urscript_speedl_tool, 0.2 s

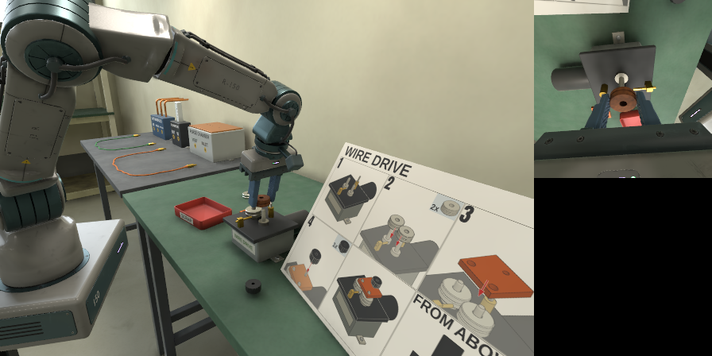R -17 272 670, -17 96 24, -82 0 -57, 39. Camera 1256, -1 32 95, 100 2 0

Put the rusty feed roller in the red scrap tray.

speedl(in_tool([-0.162, 0.034, -0.017, 0.09, 0.18, 0.64]), a=5)
rq_move(188)
